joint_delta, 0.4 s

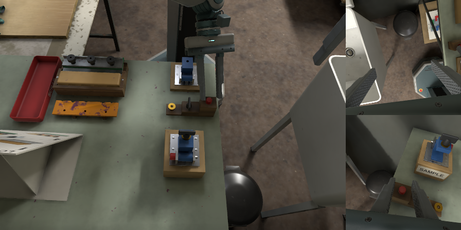R joints 114 6 -114 127 52 -75 119, 559 72 899, 69 17 -71, 24 -97 0, 38. L joints 134 48 -114 94 -61 98 -138, 572 337 1095, 0 0 -100, 0 -100 0, 128. Torso joints 574. Base. Camera 938 -27 1451, -48 -1 -88, -9 100 4

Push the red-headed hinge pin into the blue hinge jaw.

R485494492497486492509497 L500500500499500500500500 B500500500
